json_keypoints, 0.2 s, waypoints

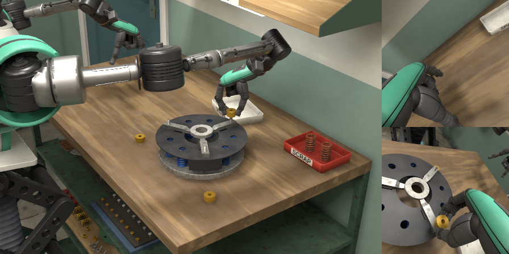R 575 -260 112, -1 -1 -100, -57 82 0, 18, tips 16 29 124, 23 64 126, 6 61 125, -10 42 56, -22 42 51. L 486 155 146, 0 -1 -100, -100 0 0, 72, tips 16 13 123, 15 -106 124, 6 -43 74, -10 -40 66, -22 -39 59. Base. Camera -248 -1308 796, 48 73 -48, 83 -55 0
{"right": {"points": [576.3, -258.7, 231.8, 586.1, -275.7, 111.9, 564.1, -244.3, 111.8], "thumb": [15.6, 29.2, 124.3], "index": [23.4, 63.7, 125.7], "middle": [6.3, 61.3, 124.9], "ring": [-9.9, 42.3, 56.1], "little": [-21.7, 41.9, 51.0]}, "left": {"points": [485.1, 156.0, 266.4, 439.5, 155.2, 146.2, 531.5, 155.4, 146.5], "thumb": [15.6, 12.6, 122.6], "index": [15.3, -105.5, 123.8], "middle": [6.2, -43.5, 74.2], "ring": [-9.6, -40.3, 66.4], "little": [-21.7, -39.4, 59.3]}, "base": [0.0, 0.0, 0.000]}

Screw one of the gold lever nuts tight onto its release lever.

{"right": {"points": [576.7, -259.3, 226.5, 582.2, -270.1, 106.5, 568.9, -251.1, 106.5], "thumb": [16.6, 48.2, 118.3], "index": [21.7, 52.2, 122.1], "middle": [6.0, 54.4, 122.0], "ring": [-10.0, 42.5, 55.8], "little": [-21.4, 41.9, 51.0]}, "left": {"points": [484.9, 155.9, 266.5, 439.2, 155.1, 146.4, 531.4, 155.3, 146.7], "thumb": [15.6, 12.5, 122.6], "index": [15.7, -105.9, 123.5], "middle": [6.2, -43.5, 74.3], "ring": [-9.6, -40.6, 66.1], "little": [-21.5, -39.4, 58.7]}}
